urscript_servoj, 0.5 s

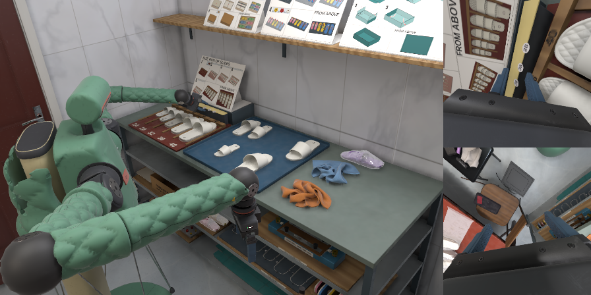R joints 22 114 -16 125 113 -83 26, 492 -552 275, 0 0 -100, 0 100 0, 110. L joints 83 103 -92 109 -137 42 -30, 631 845 122, 71 40 -59, -51 -29 -81, 36. Torso joints 591. Base. Camera 296 -1325 1043, 17 86 -49, 97 -23 -8
servoj([0.3775, 1.9942, -0.2796, 2.1866, 1.9659, -1.4465, 0.4530]) # right
rq_move(0) # right
servoj([1.4401, 1.7944, -1.6100, 1.9023, -2.3939, 0.7253, -0.5230]) # left
rq_move(171) # left
set_torso([0.591])
set_base([0.000, 0.000, 0.0000])

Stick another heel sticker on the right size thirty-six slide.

servoj([1.4354, 1.7782, -1.6202, 1.8821, -2.4147, 0.7095, -0.5039]) # left
set_base([0.000, 0.000, -0.0005])
